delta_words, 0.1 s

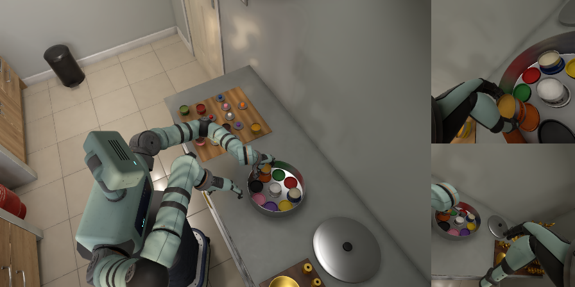R -53 865 391, 0 100 0, 100 0 -8, 81, tips 13 -10 103, 18 89 104, 3 90 105. L 117 1143 632, 0 100 0, -86 0 -50, 46, tips 13 -11 104, 18 -70 105, 4 -69 105. Base. Camera 1232, -8 82 56, 100 9 0

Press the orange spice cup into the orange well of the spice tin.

R right 0 L down 28 tipaway 0 close 15t500486498i500510499m500505499 B500500500
